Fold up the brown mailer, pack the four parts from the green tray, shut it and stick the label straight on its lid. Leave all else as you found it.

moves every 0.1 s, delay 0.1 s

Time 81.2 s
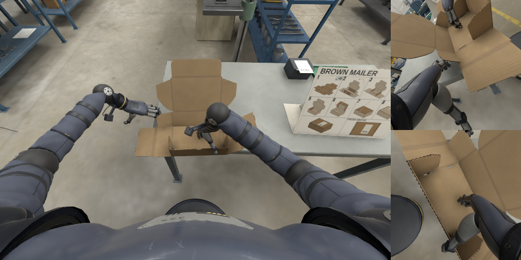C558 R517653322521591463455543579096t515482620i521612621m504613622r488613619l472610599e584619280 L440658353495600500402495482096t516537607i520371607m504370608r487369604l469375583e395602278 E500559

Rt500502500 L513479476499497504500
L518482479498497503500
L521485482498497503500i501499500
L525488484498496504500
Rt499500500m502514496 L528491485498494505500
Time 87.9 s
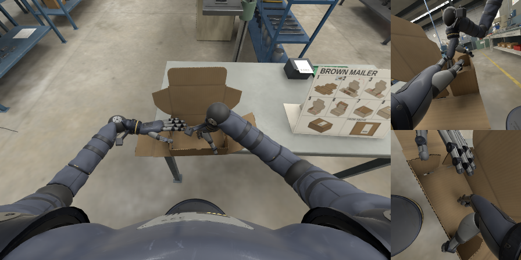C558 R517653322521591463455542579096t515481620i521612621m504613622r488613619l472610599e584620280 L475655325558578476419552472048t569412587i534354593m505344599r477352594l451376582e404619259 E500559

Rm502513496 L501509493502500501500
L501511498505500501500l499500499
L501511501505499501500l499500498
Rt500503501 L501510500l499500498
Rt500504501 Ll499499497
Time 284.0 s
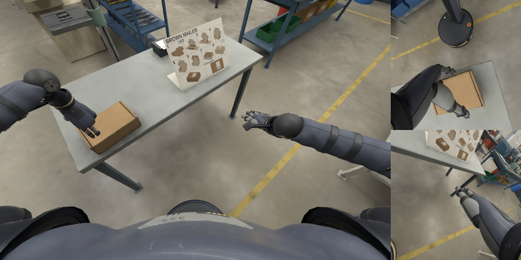C558 R565643329500600493500507600030t556604575i527643597m505654602r482645598l460623585e633581265 L390631332449581529430441540096t515512623i524394624m506393625r490460566l479461560e371573259 E500559

L499501501 B512500498
B520500495
R500501502 B528500492
B535500489
L501501502 B542500488
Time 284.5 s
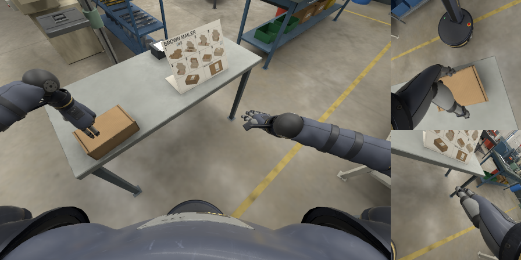C558 R565643329500600494500506600030t556604575i527643597m505654602r482645598l460623585e633581267 L390631331449581530430441540096t515512623i524394624m506393625r490460566l479461560e371573262 E500559

B548500487
B554499486
B559499485
B563499487
B566499486
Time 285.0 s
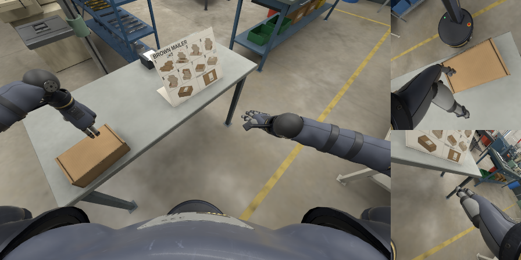C558 R565643329500600493500507600030t556604575i527643597m505654602r482645598l460623585e633581268 L390631331449581530430441540096t515512623i524394624m506393625r490460566l479461560e371573263 E500559

B568499485
B570499485
B570499485
B570499484
B569499485
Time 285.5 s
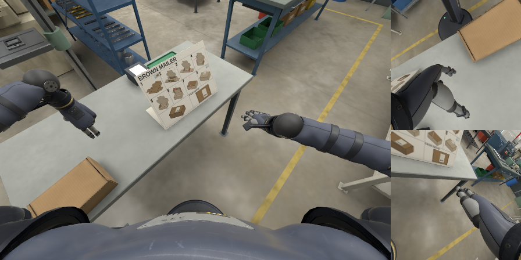C558 R565643329500600493500507600030t556604575i527643597m505654602r482645598l460623585e633581267 L390631331449581529430441541096t515512623i524394624m506393625r490460566l479461560e371573263 E500559

B567499485
B563499486
B560499487
B555499488
B549499490
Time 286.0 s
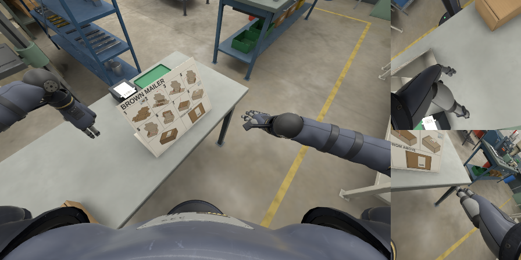C558 R565643329500600493500507600030t556604575i527643597m505654602r482645598l460623585e633581266 L390631331449581529430441541096t515512623i524394624m506393625r490460566l479461560e371573262 E500559

B543500492
B537500493
B530500493
B522500494
B515500496
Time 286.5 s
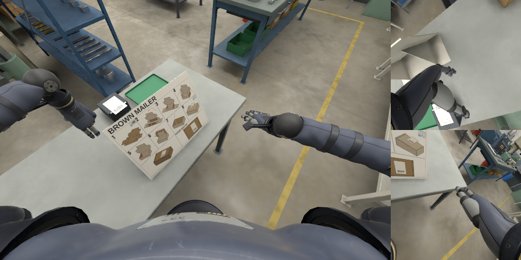C558 R565643329500600493500507600030t556604575i527643597m505654602r482645598l460623585e633581264 L390631331449581529430441541096t515512623i524394624m506393625r490460566l479461560e371573259 E500559

hold
hold
hold
hold
hold
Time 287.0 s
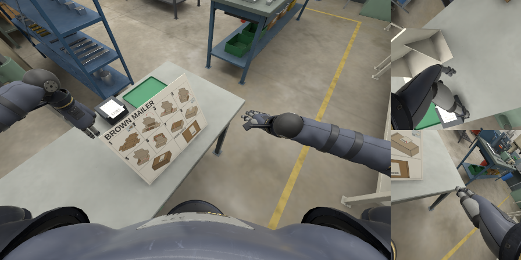C558 R565643329500600493500507600030t556604575i527643597m505654602r482645598l460623585e633581265 L390631331449581529430441540096t515512623i524394624m506393625r490460566l479461560e371573259 E500559

hold
hold
hold
hold
hold
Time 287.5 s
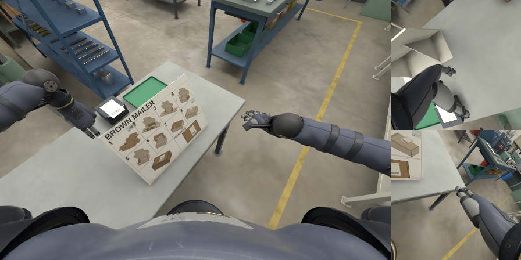C558 R565643329500600493500507600030t556604575i527643597m505654602r482645598l460623585e633581265 L390631331449581529430441540096t515512623i524394624m506393625r490460566l479461560e371573258 E500559

hold
hold
hold
hold
hold
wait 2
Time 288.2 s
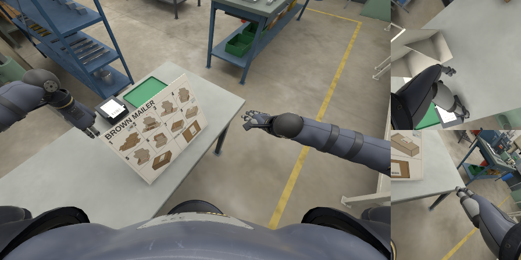C558 R565643329500600493500507600030t556604575i527643597m505654602r482645598l460623585e633581264 L390631331449581529430441540096t515512623i524394624m506393625r490460566l479461560e371573258 E500559

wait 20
L503503505t500487501i500511501m500508500
L505507510500501500500t500483501i500516501m500513500
L507510514500502500500t500484501i500514500m500513500
L508512517500502500500t500487500i500512500m500513500
L510514519500502500500t500486500i500513500m500512500
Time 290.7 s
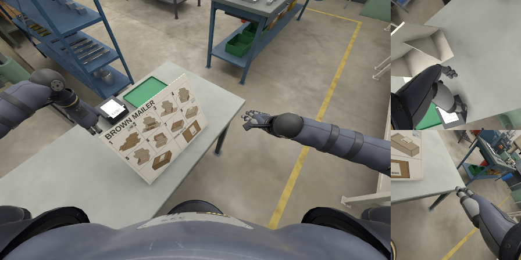C558 R565643329500600493500507600030t556604575i527643597m505654602r482645598l460623585e633581264 L392634336449581530431441542072t515495624i523410625m506407625r490460566l479461560e374578264 E500559

L511515521500502500500t500487500i500513500m500512500
L512516523500503500500t500490500i500511500m500512500
L513518525501503500500t500498500i500505500m500511500
L513518527501503500500t500498500i500503500m500505500
L513518526500503500500t500501500m500499500
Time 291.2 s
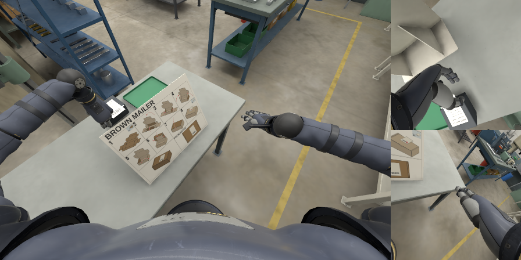C558 R565643329500600493500507600030t556604575i527643597m505654602r482645598l460623585e633581264 L399643349451581533433441545040t515481624i523426625m506426625r490460566l479461560e383586276 E500559

L512517524500503500500t500495500i500503500m500501500r500500499l500500499
L511515522t500498500i500501500r500500501l501500500
L510513520501502500500t500495500i500502500m500503500r500500499l500500499
L509511518501503500500t500501500i500499500r500500501l500500501
L507510515t500501500
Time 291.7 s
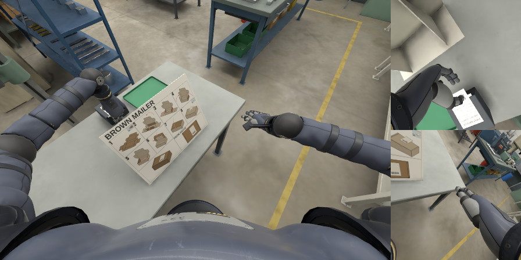C558 R565643329500600493500507600030t556604575i527643597m505654602r482645598l460623585e633581264 L404652361452581535435441548034t515477624i523429625m506427625r490460566l479461559e394590286 E500559

L505508513500501500500
L503507510500501500500
L503505508l500500499
L502502504501501500500
L501500501
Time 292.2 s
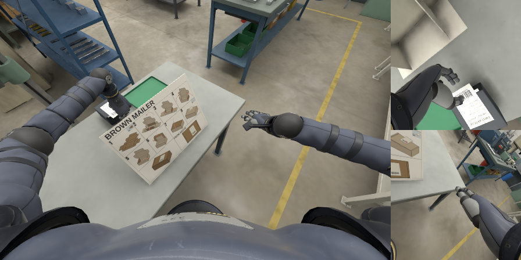C558 R565643329500600493500507600030t556604575i527643597m505654602r482645598l460623585e633581264 L407656367453581536436441549036t515479624i523428625m506428625r490460567l478461560e399591291 E500559

L499500499500500500500
hold
L499500501
L496504503
L492507505500501500500
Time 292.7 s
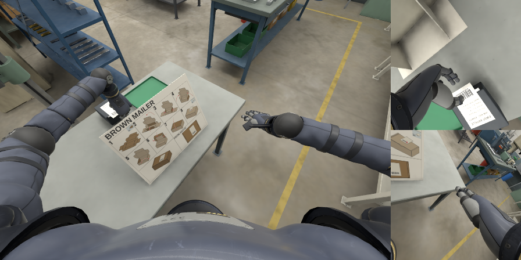C558 R565643329500600493500507600030t556604575i527643597m505654602r482645598l460623585e633581264 L406656368453581536436441549036t515479624i523428625m506428625r490460567l478461559e399591291 E500559

L491507506
L492504506
L496502503
hold
hold
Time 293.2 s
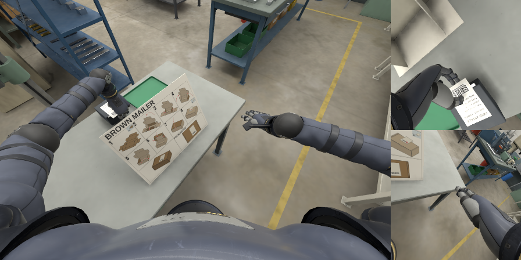C558 R565643329500600493500507600030t556604575i527643597m505654602r482645598l460623585e633581264 L403659370454581536436441550036t515479624i523428625m506428625r490460567l478461559e401591293 E500559

hold
Lt500496500i500504500m500504500
Lt500495500
Li500505500m500505500
Lt500496500i500505500m500505500
Lt500496500i500505500m500505500
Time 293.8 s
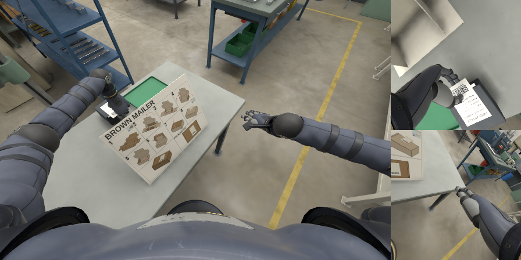C558 R565643329500600493500507600030t556604575i527643597m505654602r482645598l460623585e633581264 L403659370454581536436441550027t515474624i523432625m506432625r490460567l478461559e401591293 E500559

Lt500496500i500505500m500505500
Lt500496500i500505500m500505500
Lt500496500i500505500m500505500
Lt500496500i500505500m500505500
Lt500496500i500505500m500505500
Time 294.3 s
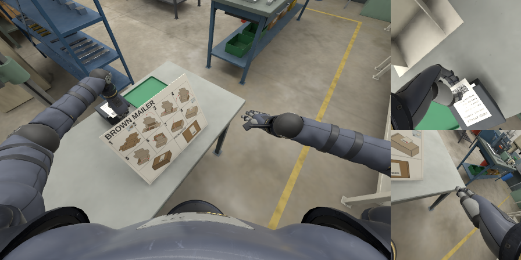C558 R565643329500600493500507600030t556604575i527643597m505654602r482645598l460623585e633581264 L403659370454581536436441550013t515468624i523440625m506440625r490460567l478461559e401591293 E500559

Lt500496500i500505500m500505500
Lt500496500i500505500m500505500
Lt499500500i500506500m500505500
Lt500496499i499503499m500501499r500500499
Lt501490497i499505497m500502498r500500497l501500499
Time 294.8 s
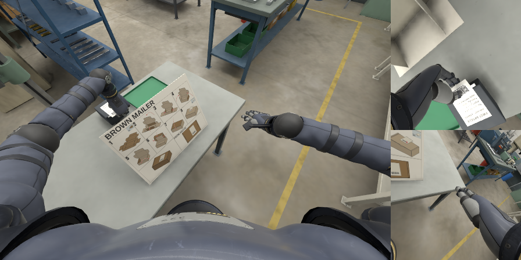C558 R565643329500600493500507600030t556604575i527643597m505654602r482645598l460623585e633581265 L403659370454581536436441550005t515466625i524445627m506448626r490460567l478461559e401591293 E500559

Lt502484495i498506497m500503497l501500497
Lt502485495r500500497
Lm500505498r500500497l501500497
Li499505498r500500497
Lr500500497l501499498
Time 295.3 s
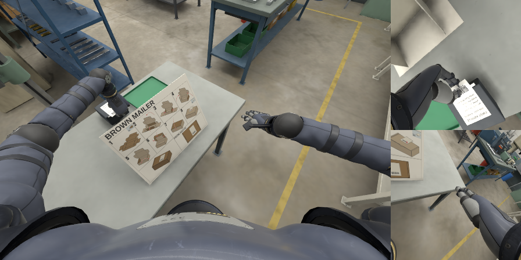C558 R565643329500600493500507600030t556604575i527643597m505654602r482645598l460623585e633581265 L403658370453581537436441550000t515463624i523448625m506448624r490460562l479461556e401591293 E500559

Lr500500497l500500498
Lt501486495i499503499l500500498
Lr500499497l500500498
hold
hold
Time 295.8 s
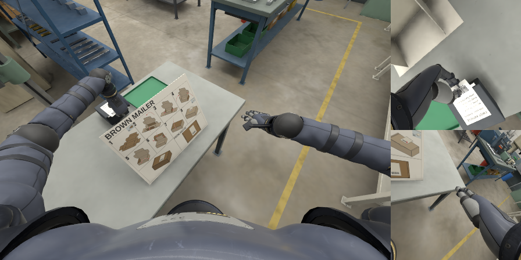C558 R565643329500600493500507600030t556604575i527643597m505654602r482645598l460623585e633581265 L403658370453581537437441550000t515463624i523448625m506449624r490460558l479460553e401591293 E500559

Lr499499499l500499499
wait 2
Lr500499499l500499499
L500500500
L500497500
L501494499
L503490498i500504499m499506497r500499500
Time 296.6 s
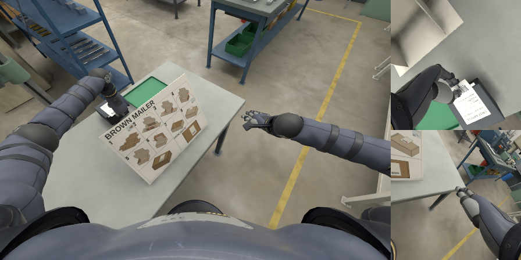C558 R565643329500600493500507600030t556604575i527643597m505654602r482645598l460623585e633581264 L403657370453581537437441550000t515461624i523448625m506449624r490458556l478459551e400591292 E500559

L504486497
L503483497
L501482499
L501481500
L500479500
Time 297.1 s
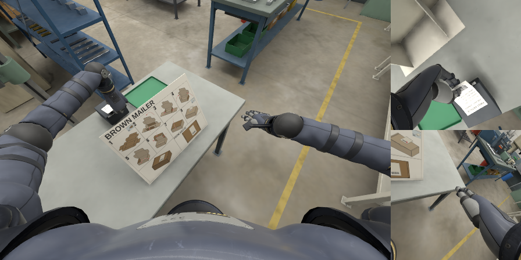C558 R565643329500600493500507600030t556604575i527643597m505654602r482645598l460623585e633581265 L404649370454581537436441550000t515460623i524448625m506449624r490457556l478459551e397588292 E500559

L499475501
L498469501
L496467499
L493474486
L489484471500499500500
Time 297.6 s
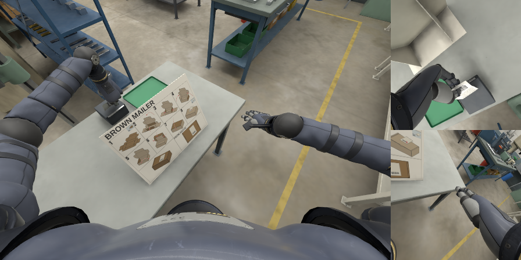C558 R565643329500600493500507600030t556604575i527643597m505654602r482645598l460623585e633581264 L403634369454581537436441550000t515460623i524448625m506449624r490457556l478459551e393583290 E500559

L486488460500498500500t501490497i499505498e468493466
L484487455500498500500
L484488453500498500500
L485490454499498500500
L487492459499498500500
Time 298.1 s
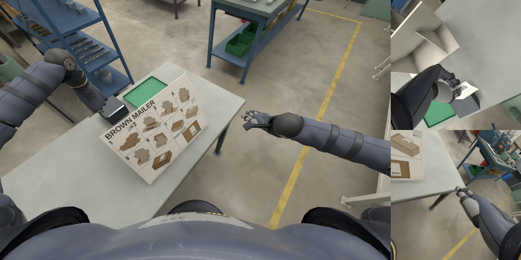C558 R565643329500600493500507600030t556604575i527643597m505654602r482645598l460623585e633581265 L395627346452580536435440548000t515460624i524449625m506449624r490457556l478459551e376577269 E500559

L488493465499498499500
L490495472
L493496481500499500500
L497498490500499500500
hold
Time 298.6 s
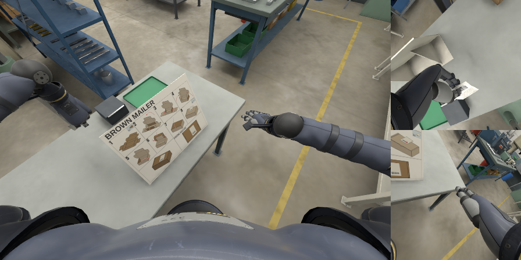C558 R565643329500600493500507600030t556604575i527643597m505654602r482645598l460623585e633581265 L390623331452581534434441546000t515460624i524449625m506449624r490457556l478459551e370570258 E500559

hold
hold
hold
B495500502
B487500506
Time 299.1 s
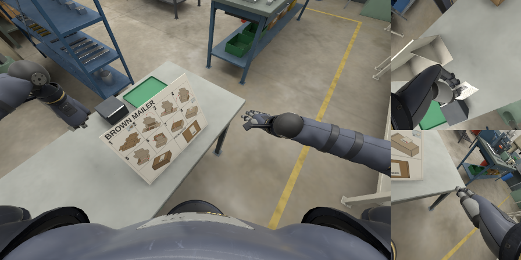C558 R565643329500600493500507600030t556604575i527643597m505654602r482645598l460623585e633581264 L390623330452581534434441546000t515460624i524449625m506449624r490457556l478459551e369570256 E500559

B478500511
B470500515
B462499519
B454499524
R499499499 L499499498 B447499525
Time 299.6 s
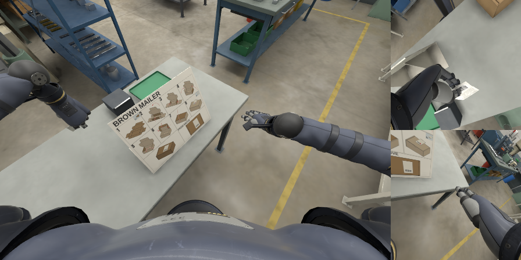C558 R565643329500600493500507600030t556604575i527643597m505654602r482645598l460623585e632581262 L390624330452581534434441546000t515460624i524449625m506449624r490457556l478459551e369570252 E500559

B442498527
B438498530
B434498530
B432498530
B431498531
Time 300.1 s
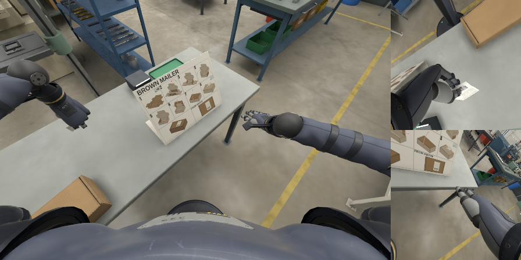C558 R565643329500600493500507600030t556604575i527643597m505654602r482645598l460623585e632581262 L390623330452581534434441546000t515460624i524449625m506449624r490457556l478459551e369570251 E500559

B432498531
B433498531
B436498530
B440498527
Lm500506496 B445499524
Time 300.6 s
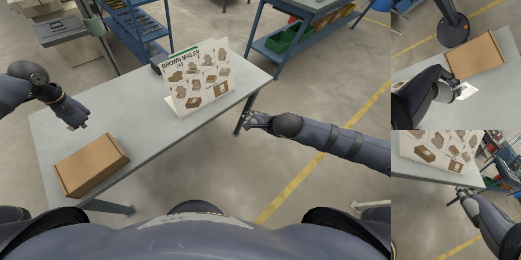C558 R565643329500600493500507600030t556604575i527643597m505654602r482645598l460623585e632581263 L390623330452581534434441546000t515460624i524449625m506449624r490457556l478459551e369570252 E500559

B451499521
B459499519
B467499516
R501501502 L501501503 B475499511
B483500507
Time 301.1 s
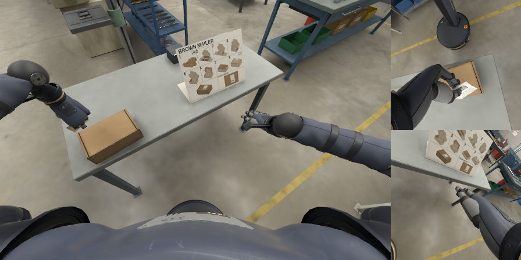C558 R565643329500600494500506600030t556604575i527643597m505654602r482645598l460623585e633581265 L390623331452581534434441546000t516460624i524449625m507449623r490457556l478459551e369570256 E500559

hold
B501500506
B508500516
R499501502 B515500530
L497501500 B521501542
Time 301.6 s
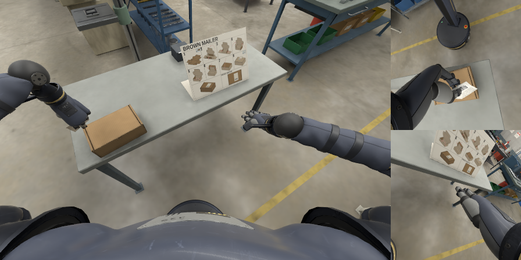C558 R564643329500600493500507600030t556604575i527643597m505654602r482645598l460623585e632581268 L390623331452581534434441546000t516460624i524449625m507449623r490457556l478459551e368570256 E500559

R497500502 B526501554
B531501561
B535502568
L500501500 B537502574
B538503575
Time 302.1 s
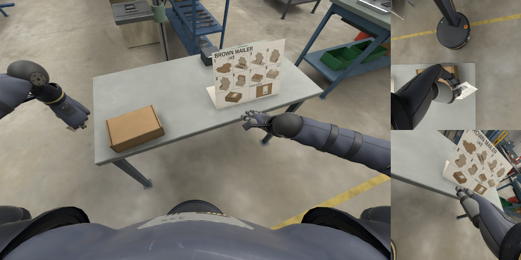C558 R564643329500600493500507600030t556604575i527643597m505654602r482645598l460623585e631581270 L389623330452581534434441546000t516460624i524449625m507449623r490457556l478459551e368569255 E500559

B538503575
L498500499 B537502572
B534502566
B531502561
L501499499 B526502553
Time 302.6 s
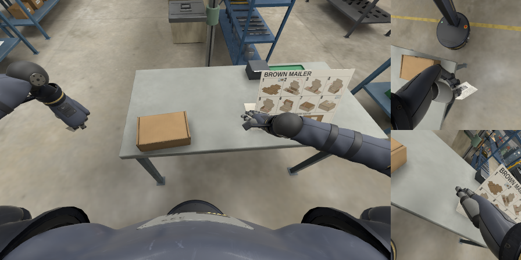C558 R564643329500600493500507600030t556604575i527643597m505654602r482645598l460623585e632581269 L389623330452581534434441546000t516460624i524449625m507449623r490457556l478459551e368569254 E500559

B521501541
B515501528
R501500498 L501499499 B508501515
R503500498 L502499500
hold
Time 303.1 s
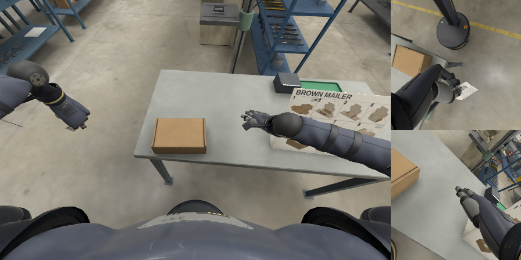C558 R565643329500600493500507600030t556604575i527643597m505654602r482645598l460623585e633581264 L390624330452581534434441546000t516460624i524449625m507449623r490457556l478459551e370570256 E500559

R501499498
hold
hold
hold
hold
